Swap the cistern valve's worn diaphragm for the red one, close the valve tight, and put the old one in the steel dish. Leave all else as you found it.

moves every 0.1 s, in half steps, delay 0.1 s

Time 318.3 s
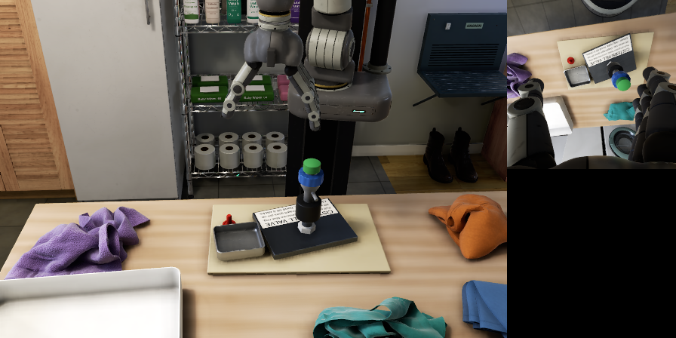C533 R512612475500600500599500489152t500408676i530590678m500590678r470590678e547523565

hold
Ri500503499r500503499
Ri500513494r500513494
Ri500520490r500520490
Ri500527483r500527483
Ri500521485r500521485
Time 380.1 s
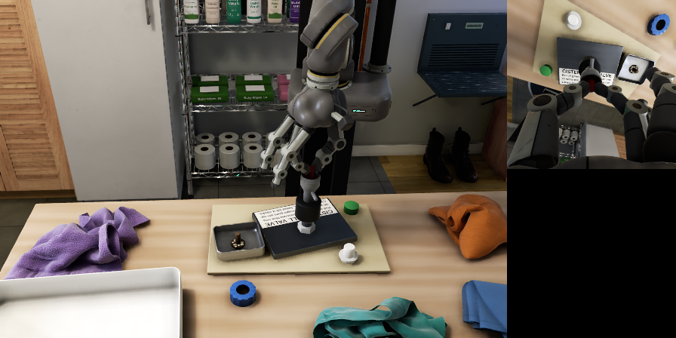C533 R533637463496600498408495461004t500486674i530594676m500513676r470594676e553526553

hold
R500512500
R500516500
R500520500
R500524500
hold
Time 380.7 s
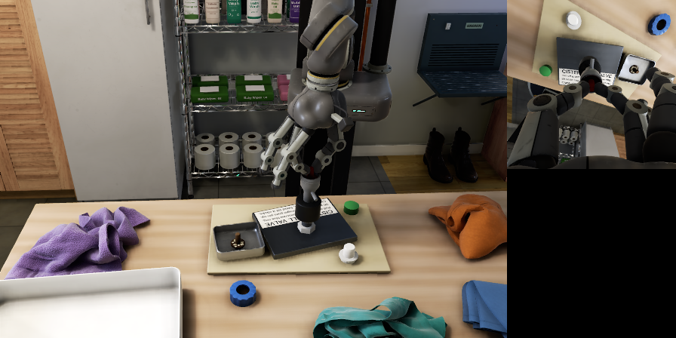C533 R533638463496600498408495461004t500486674i530594676m500514676r470594676e553526553

hold
R500512500
R500508500
R500504500
R500500500
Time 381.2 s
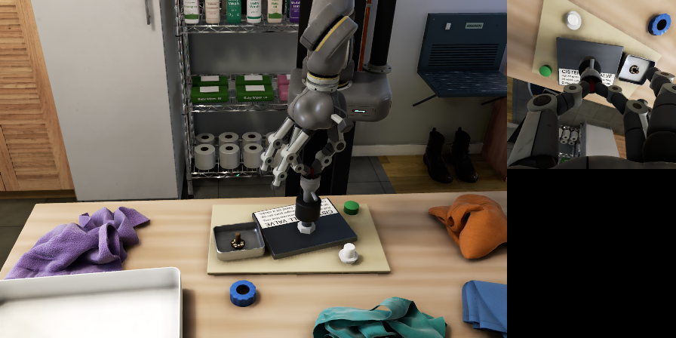C533 R533638463496600498408495461004t500486674i530594676m500514677r470594676e553526552

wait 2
R500500500t500514494m500478490
R500498500t500500499m500499500
Rt500499500m500501500
Rt500497500m500502500
Rt500497500m500502499
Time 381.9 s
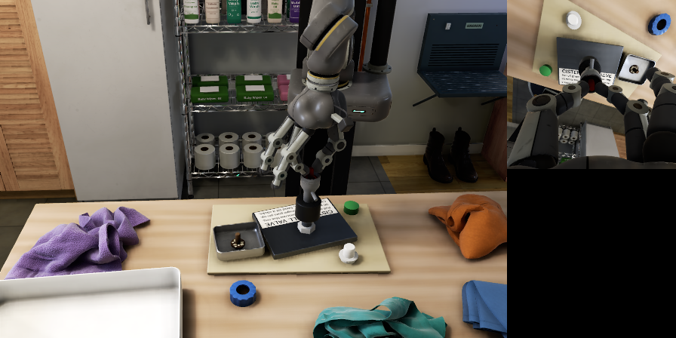C533 R533637463496600498408495461009t500484675i530594676m500516677r470594676e553526553

Ri500502499r500502499
R500496500t500496500i500506498m500503500r500506498
R502476499t500487501i500518491m500510501r500517491
R508458492t500489501i500520489r500520489
R529478470500496500500i500518488r500519488
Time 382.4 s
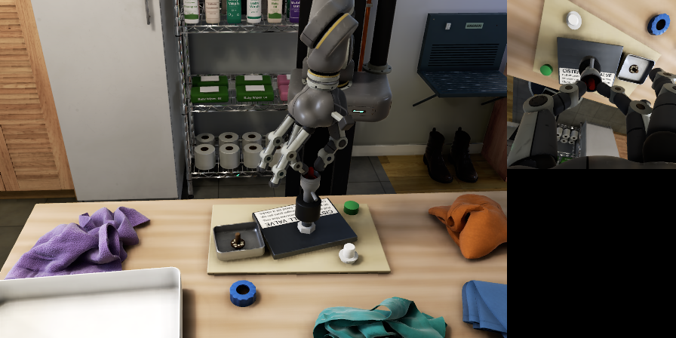C533 R533635463496600498408495461019t500478675i530602673m500520677r470601673e553526553

R554514447500490500500i500513490m500503500r500514490
R560546437500488500500i500509493m500502500r500508493e505526439
R556562444500488500500i500506495r500505496e503530436
R545572453500486500500r500503497
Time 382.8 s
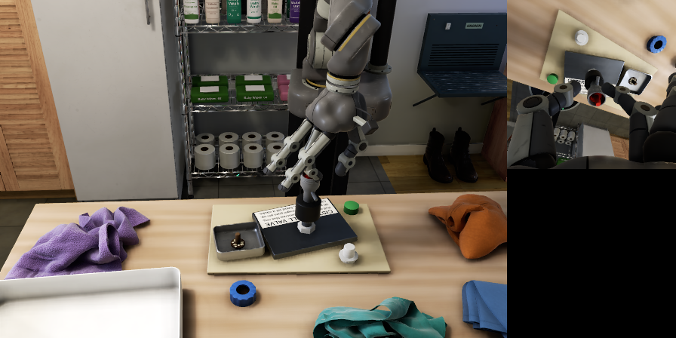C533 R542636454496600498411495456034t500470676i530622659m500527678r470622660e554529546

R541582459499486498500r500505496
R533588466497488499500i500503498
R523588477497490499500r500502498
R512576488497492499500i500502498
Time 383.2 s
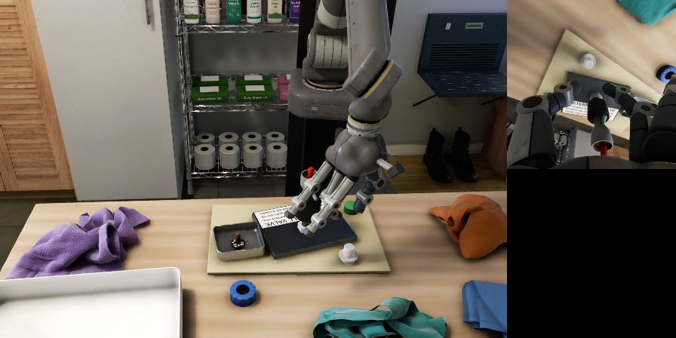C533 R551654444496600498415496447035t500470676i530623659m500528678r470624658e556537532

R504558494498494501500
R502532499
hold
R500500500499500498500
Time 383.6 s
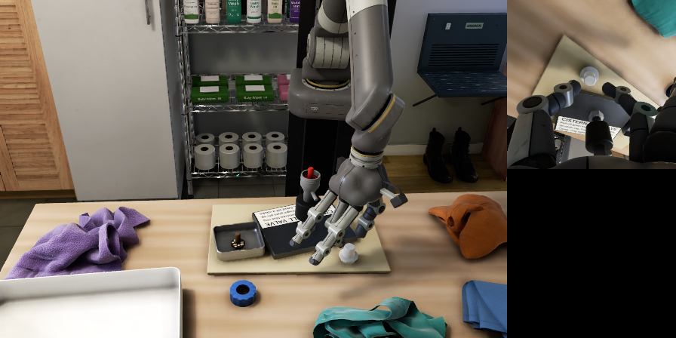C533 R553666443496600498418495443035t500470676i530625657m500528678r470624657e556542526

hold
hold
R499516503
R499532503
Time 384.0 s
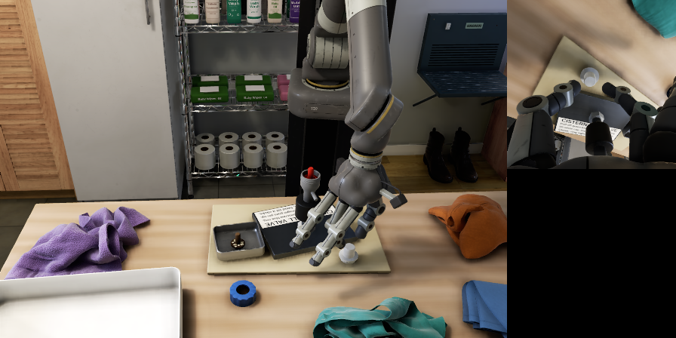C533 R553666442497600498418496443035t500470676i530625657m500528678r470624657e556542526

R498536501
R500530500
R501518502
hold
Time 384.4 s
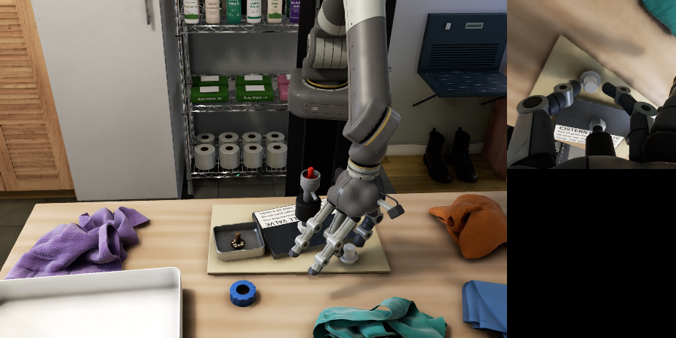C533 R553673443497600498418496443035t500470676i530625657m500528678r470624657e556544523

R500500500
hold
Rt500504500m500496500
Rt500511500m500489500
R499500498t500507498i500498502m500490497r500498502
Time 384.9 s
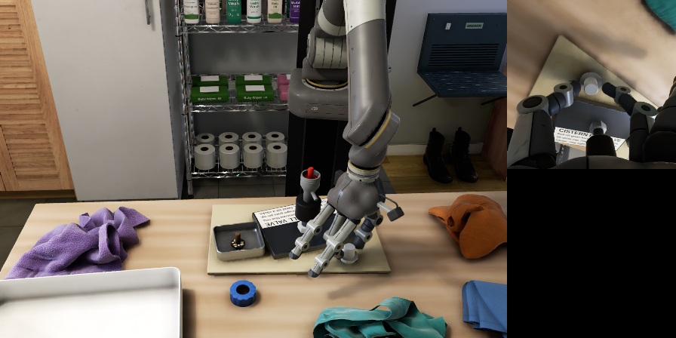C533 R553674443497600498418496443033t500471676i530625657m500527678r470624657e556545523

Rt500502500i500499500m500498500r500500499
Rt500504499i500499500m500494498r500499500
Rt500515495i500496504m500478492r500496503
Rt500526489i500494505m500463481r500494505
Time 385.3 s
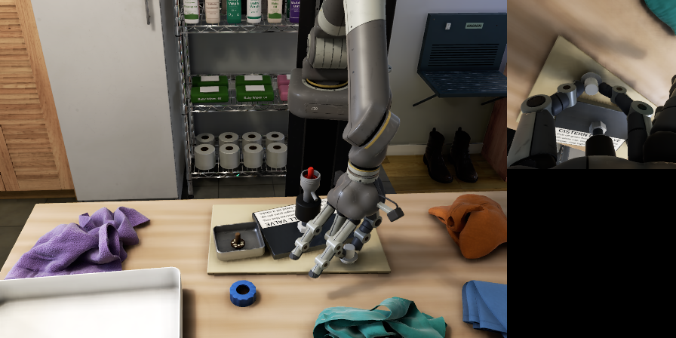C533 R553674443497600498418496443021t500476675i530623658m500521677r470623658e556545523

Rt500528486i500492506m500459477r500493506
R500494500t500528487i500490508r500492506
R500474500500498500500i500495504r500492506
R500448500500494500500i500497502r500492505
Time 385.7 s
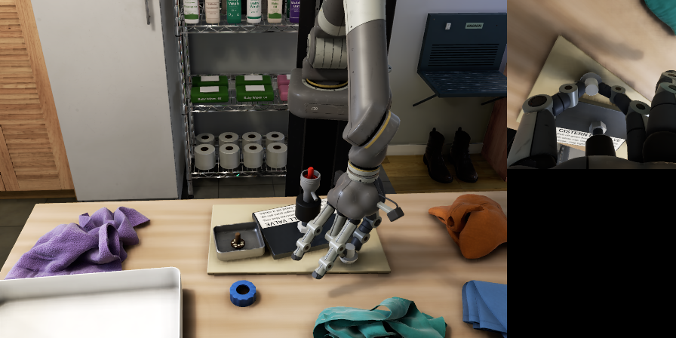C533 R553674443497600498418496443017t500479675i530612668m500519677r470616664e556545523

R497422503500480500500r500492505
R494408507500466500500r500492505
R491404510500456500500i500498501r500492505
R485406515503448501500i500497502r500492504
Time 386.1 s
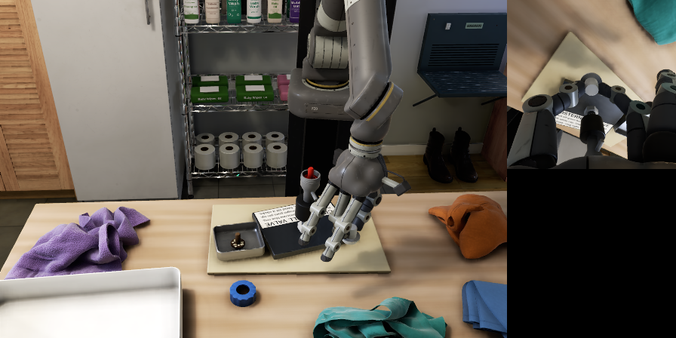C533 R553658443497600496427495432017t500479675i530609670m500519677r470606670e554538530

R479408522503444501500i500497502r500492504
R470412528502444499500
R461418536500444500500
R456428545500446500500
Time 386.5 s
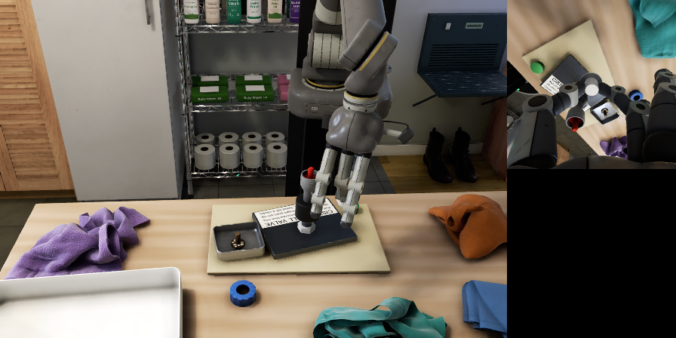C533 R548638448498600496461495408016t500479675i530606672m500519677r470597675e551531542

R448444552502450499500
R443462555503456501500
R450490547503468501500
R467510534502478499500
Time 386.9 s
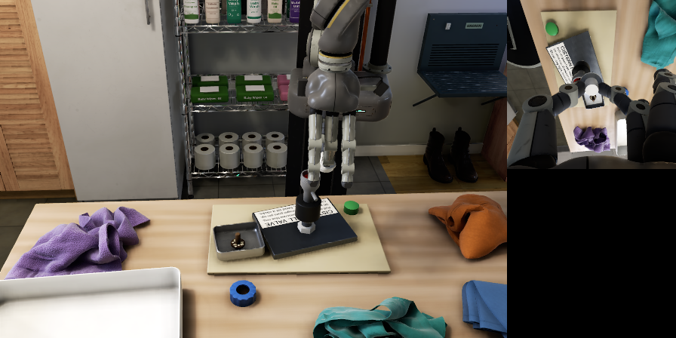C533 R537625459500600495498495400016t500479675i530605672m500519677r470596676e548525555

R483512516
hold
R500500500501500502500
hold
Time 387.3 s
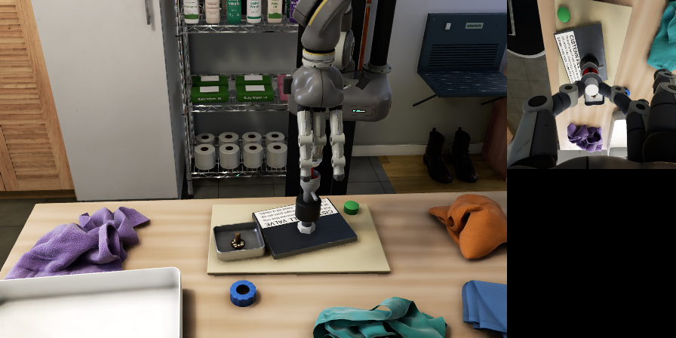C533 R533627463501600495508495400016t500479675i530605672m500519677r470596676e548524558

R500504500
R500520500
R500534500
R500534500
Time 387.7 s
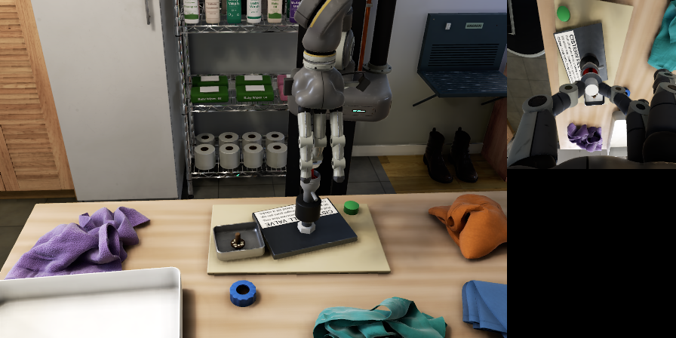C533 R533627463500600496508496400016t500479675i530605672m500519677r470596676e547525558

R500526500
R501518502
R500516500
R500516500
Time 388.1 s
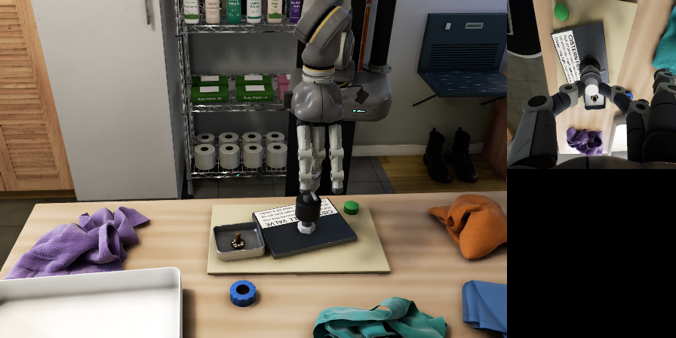C533 R533635463500600496508496400016t500479675i530605672m500519677r470596676e547525555

R500514500
hold
hold
R500504500
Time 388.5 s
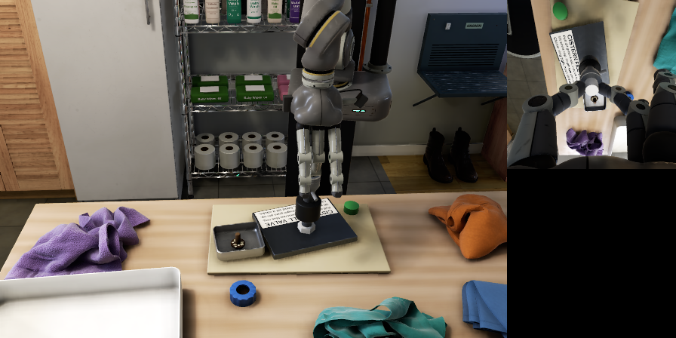C533 R533636463500600495508495400016t500479674i530605672m500519677r470596676e547526555

R501502502
hold
R500502500
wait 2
R500500500t500514495m500478491
Rt500501500m500499500
R500500500t500499500m500501500
Rt500497500m500502500
Rt500497500m500502500
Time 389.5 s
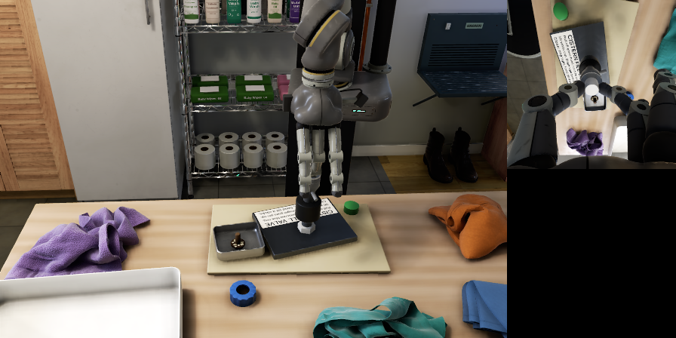C533 R533636463500600496508496400020t500478675i530605672m500521677r470596676e547526555

hold
R500496500t500497500i500501499m500503500r500502499
R500472500t500488500i500510493m500512500r500515492
R495452493500496500500t500481501i500511492m500519501r500517491
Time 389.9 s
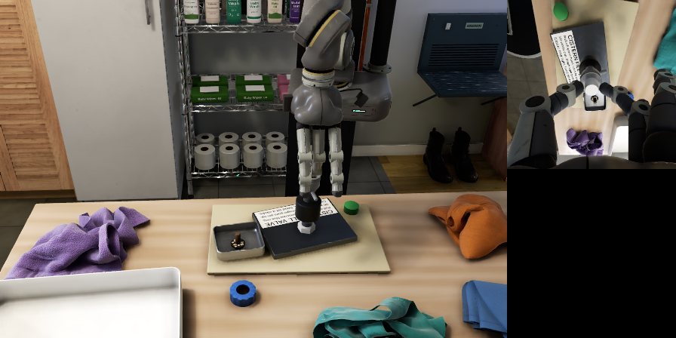C533 R533635463500600496508496400027t500474675i530605672m500524677r470597675e547526555

R476454469500486500500i500512491r500516490
R455472441500476500500t500489500i500511491m500510500r500514490
R443500426502470499500i500509493r500512490
R441518423502466499500t500497500i500506495
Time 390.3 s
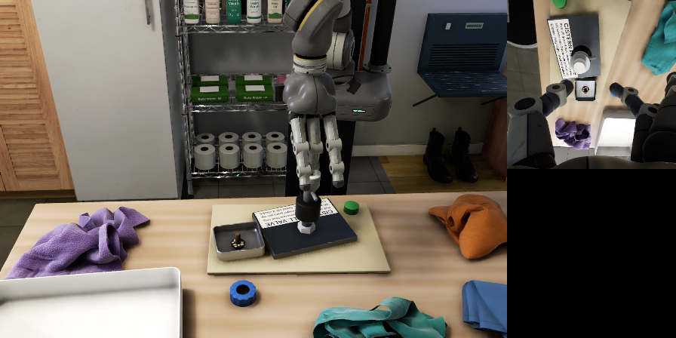C533 R526627455501600496521496402062t500457676i530620661m500542678r470619662e545527552

R442532425500464500500r500503497
R445540428498460501500r500503497
R447548431498458501500r500503497
R450554434498458501500
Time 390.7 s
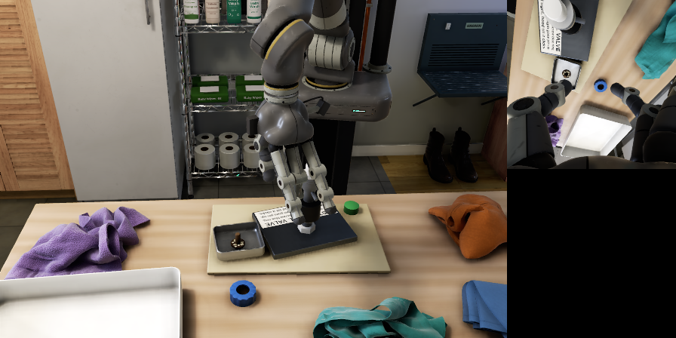C533 R514634438502600497549497413064t500455676i530624657m500543678r470619662e535538535

R452562438498458501500r500503497
R456566443498460501500r500503497
R461574449498460501500
R466582456498462501500
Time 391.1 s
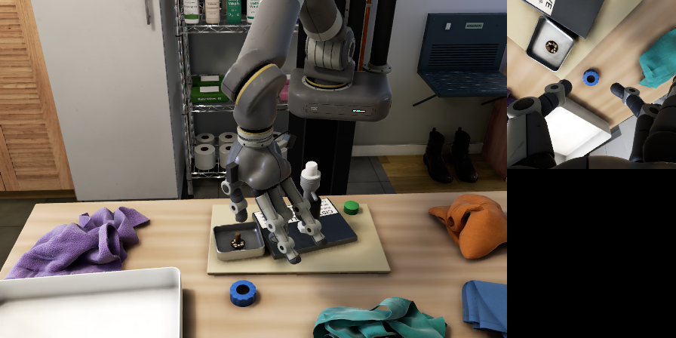C533 R504648425503600499573497432064t500455676i530624657m500543678r470616664e526553521

R474588463499466503500
R482588473499470503500r500506495
R491576484496476502500
R495558493496484502500
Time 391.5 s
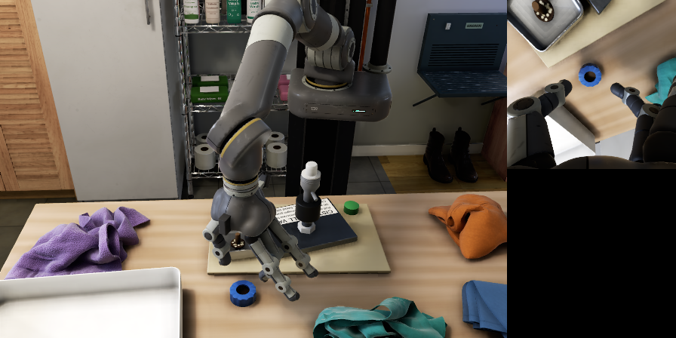C533 R498667418503600500588498453064t500455676i530624657m500543678r470617664e521569511

R499530498498492501500r500505496
Rr500505496
Rr500505496
Rr500504496
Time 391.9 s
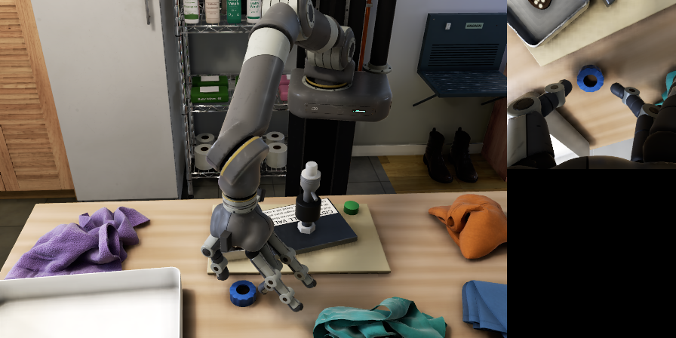C533 R498673418502600499591497458064t500455676i530624657m500543678r470621660e520573509

R500502500
R500514500
R501528502
R501534502
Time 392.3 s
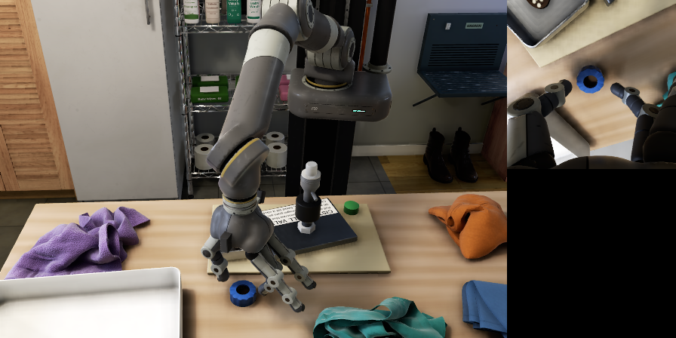C533 R498675418502600499591497458064t500455676i530624657m500543678r470624657e520573509

R499530503
R498516501
hold
hold
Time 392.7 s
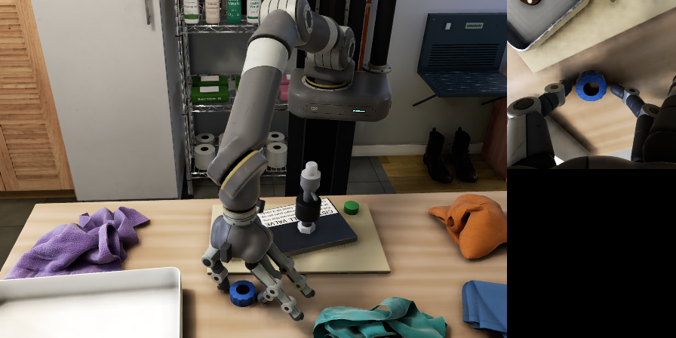C533 R498680418502600499591497458064t500455676i530624657m500543678r470624657e519576508

hold
Rt500508500m500492500
R503500501t500512500m500488500
Rt500512500m500488500
Rt500504499m500495499r500500501
Rt500512497i500496503m500481495r500495504
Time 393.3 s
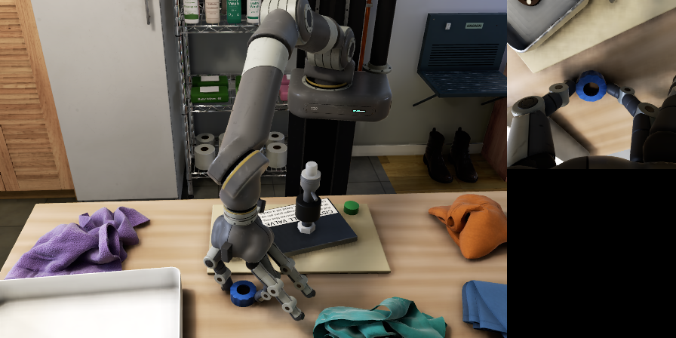C533 R498680418502600499591497458048t500463676i530624657m500535678r470624657e519576508

Rt500523492i500493506m500464486r500493506
Rt500530489i500492506m500456480r500491508
Ri500492506m500457481r500494505
R500484500t500531489i500492506m500455480r500495503
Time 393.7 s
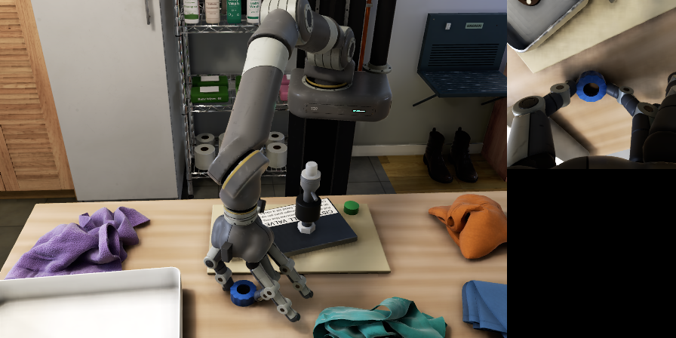C533 R498680418502600499591497458044t500465675i530618662m500532677r470615665e519576508

R500458500i500492505r500495504
R503430503i500492505r500497502
R508412509i500492505
R515404520i500492505e507446532
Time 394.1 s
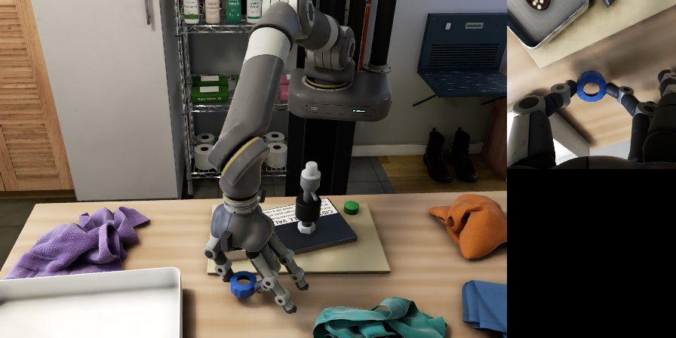C533 R498671418502600498591497458044t500465675i530608669m500533677r470608670e520571510

R521404528i500492505r500498501
R527408538
R535414546502496499500i500496502r500497502
R542422554502480499500r500496502
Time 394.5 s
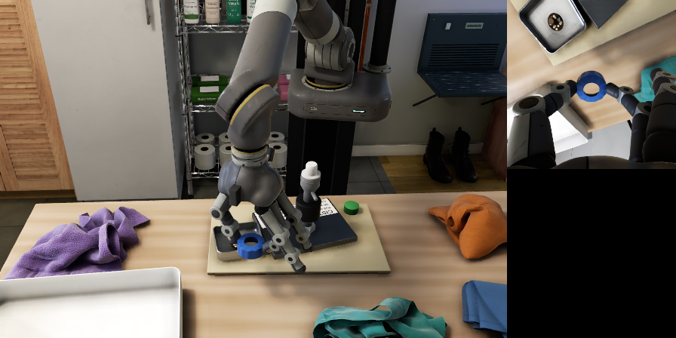C533 R503651424502600498591497458044t500465675i530599675m500533677r470606671e523558519

R545428559502458499500
R546436563502438499500
R550444566502426499500i500498500r500497501
R553450569502420499500
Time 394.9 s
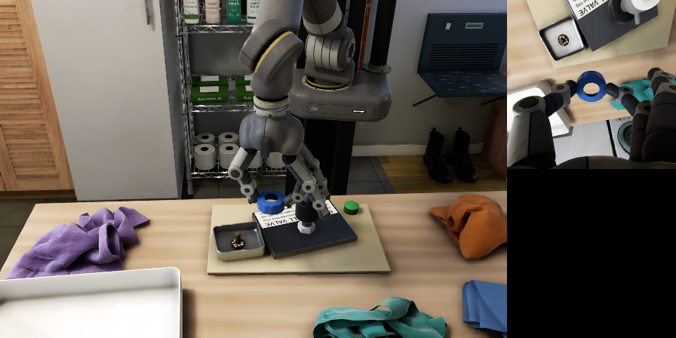C533 R512634436502600499599497486044t500465675i530597676m500533677r470602673e527543532

R555458572502418499500r500496502
R556468576502420499500i500499500r500495502
R559480577503424501500
R552496567503436501500
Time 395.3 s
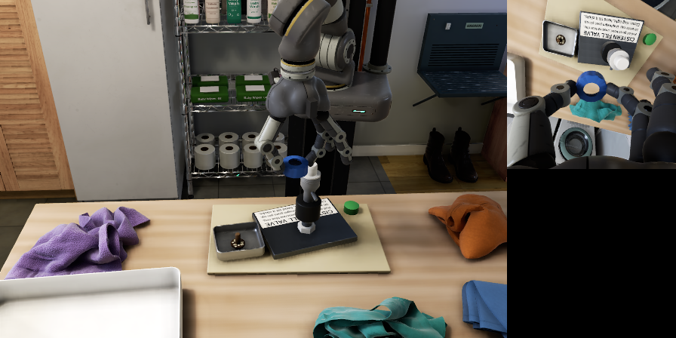C533 R524625452502600500589498545044t500465675i530595676m500533677r470598675e532532548

R538518549502454499500
R520524526503474497500
R507514510504490498500
hold
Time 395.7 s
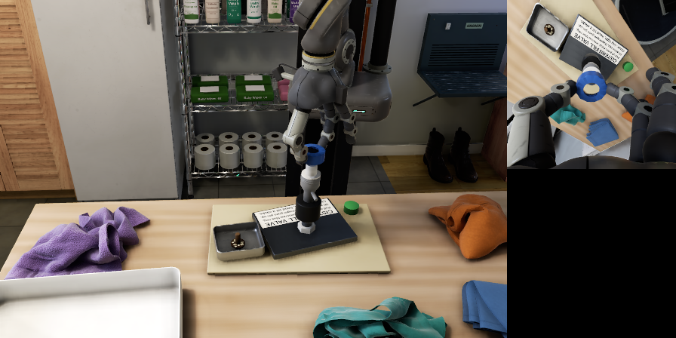C533 R533627463502600501568498574044t500465675i530594676m500533677r470595676e537527556

hold
hold
R499524498
R499546498
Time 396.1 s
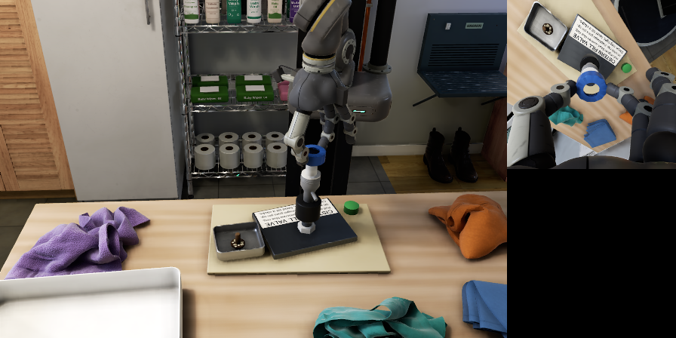C533 R533627464502600502567497574044t500465675i530594676m500533677r470595676e537527556

R499546498
R500534500
R501524502
R500518500
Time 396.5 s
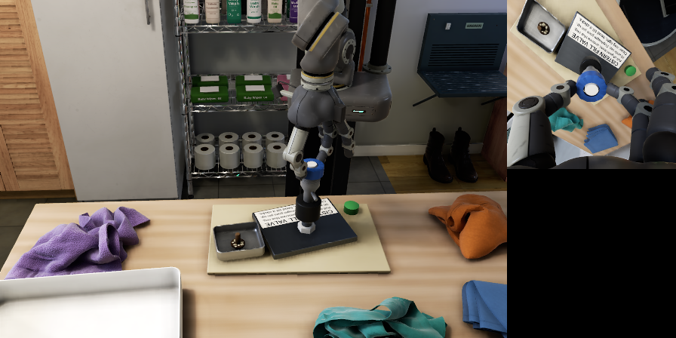C533 R533636463502600503567497574044t500465675i530594676m500533677r470595676e535529553

hold
hold
R500504500
hold
R500502500500508500500
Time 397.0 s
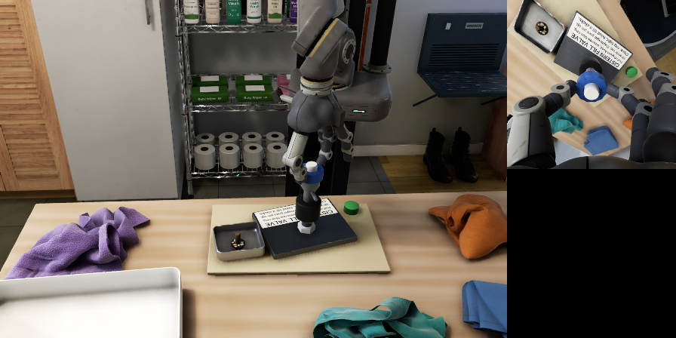C533 R533638463502600502567497574044t500465675i530594676m500533677r470595676e534529552

R503504501500544500500
R503504501500580500500
R503504501500598500500
R503504501500604500500
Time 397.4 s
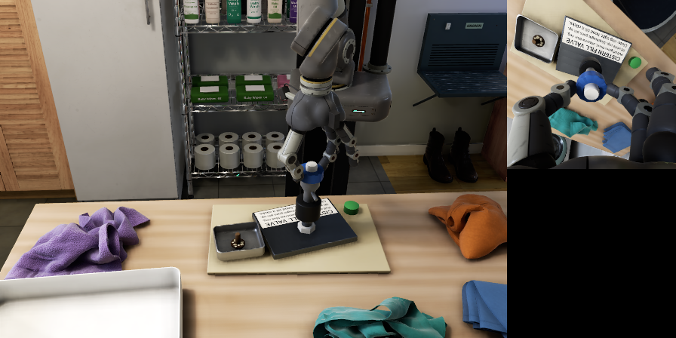C533 R533638463502600502587497550044t500465675i530594676m500533677r470595676e536529552

R502502499500602500500
R502502499500598500500
R502502499500598500500
R502502499500598500500
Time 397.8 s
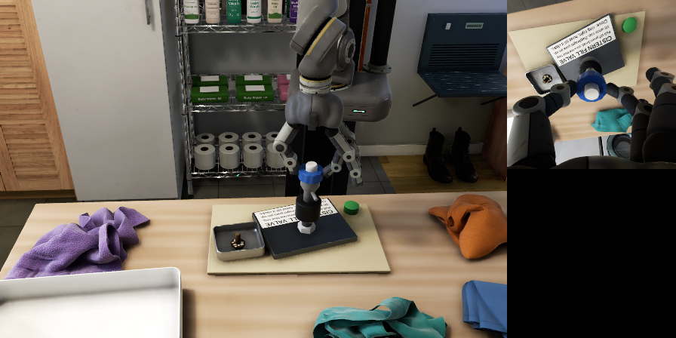C533 R533638463503600499597497476044t500465675i530594676m500533677r470595676e539528553

R501502497500598500500
R501502497500598500500
R501502497500598500500
R499502498500598500500
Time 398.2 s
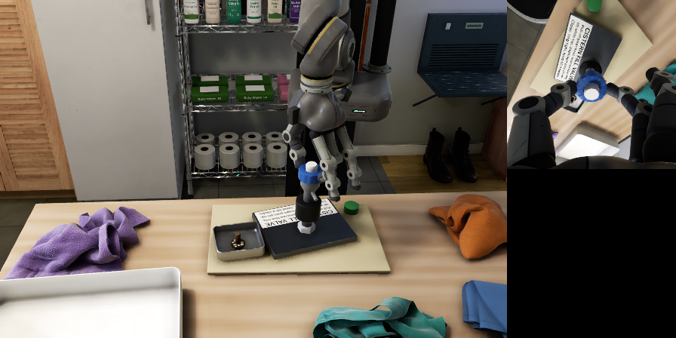C533 R533638463502600498555497416044t500465675i530594676m500532677r470595676e543527553

R499502498500598500500
R499502498500598500500
R499502498500598500500
R497502499500598500500
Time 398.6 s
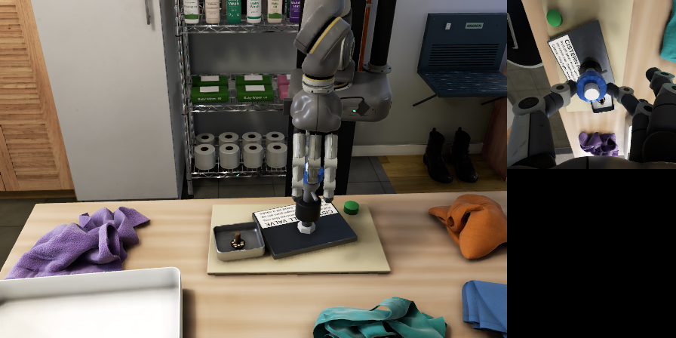C533 R533639463500600497483497401044t500465675i530594676m500533677r470595676e546527553

R497502499500598500500
R497502499501598502500
R498502501501598502500
R498502501500598500500
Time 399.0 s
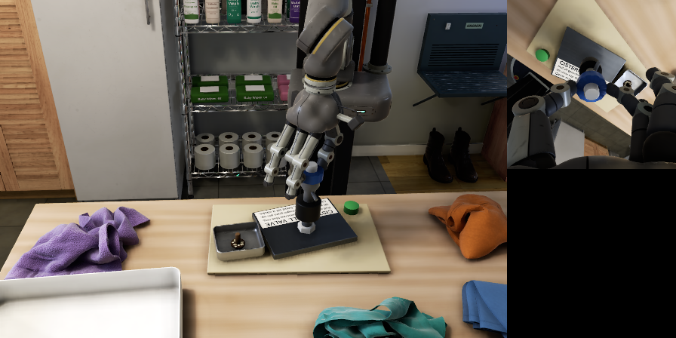C533 R533639463498600498421497439044t500465675i530594676m500533677r470595676e549527552

R496502502500600500500
R496502502500602500500
R497502503500604500500e504502494
R499502503500604500500
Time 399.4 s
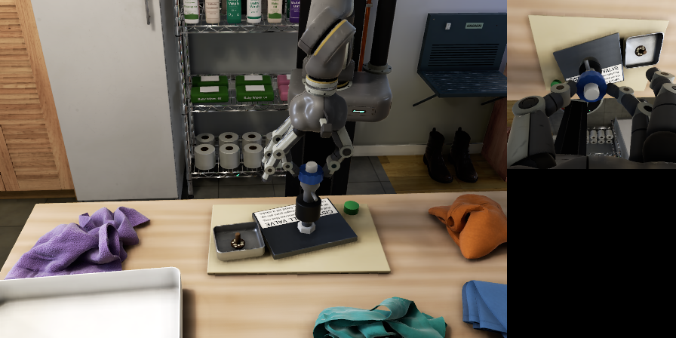C533 R533639463497600500401497510044t500465675i530594676m500533677r470595676e551527551

R499502503500602500500
R499502503500602500500
R499502503500602500500
R500502504500602500500
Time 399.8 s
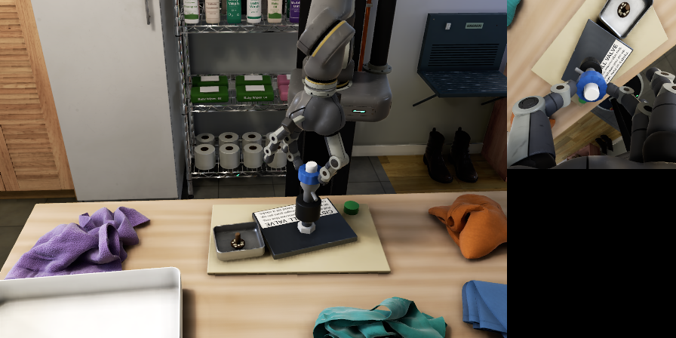C533 R533639463498600502437497577044t500465675i530594676m500532677r470595676e553528549

R502502504500604500500
R502502504499600498500
R502500504501562497500
R502500504502522499500
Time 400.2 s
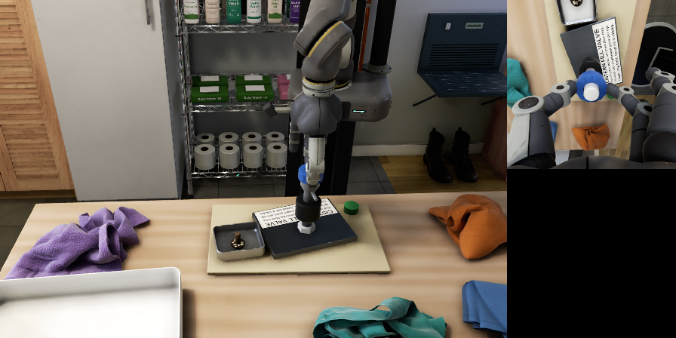C533 R533639463500600502508498600044t500465675i530594676m500532677r470595676e556528548

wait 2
Rt500523493m500465487
Rt500508498m500487497
Rt500499500m500501500
Rt500498500m500502500
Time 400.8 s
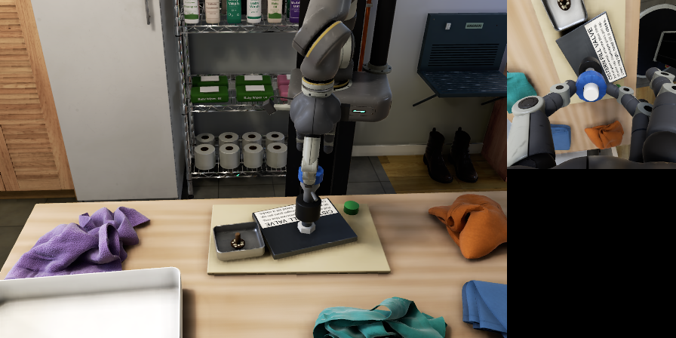C533 R533639463500600503518497598045t500464675i530594676m500533677r470595676e556528548

Rt500498500m500503500
Rt500497500m500504500
Rt500496500i500514493m500505500r500514492
Rt500496500i500517491r500517491
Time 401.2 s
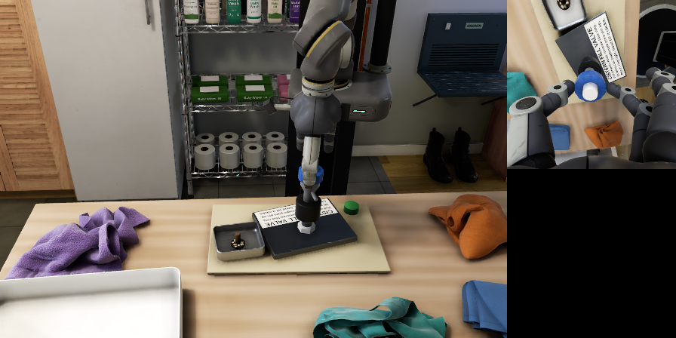C533 R533639464501600503518497598053t500460675i530594676m500536678r470596676e556528548

Ri500521488r500517490
R499500498t500499500i500514490r500514490
R499500498500492500500i500512491r500513490
R500500500500456500500i500508493m500501501
